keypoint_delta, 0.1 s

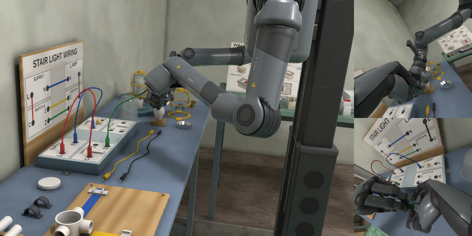R -32 376 1367, 19 39 -90, -89 46 1, 11, tips 17 27 108, 26 66 109, 6 44 74, -13 40 66. L -31 349 1351, 7 83 55, 20 53 -82, 1, tips 17 -37 123, 24 -55 125, 6 -55 125, -13 -42 57. Base. Camera 1366, 2 30 95, 100 -6 0

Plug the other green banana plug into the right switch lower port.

R500503507496502500504498500t500500500i500500500m500500501r500500500 L500500500499497504501502496t501488496i500506498m500508496r500499500 B500500500
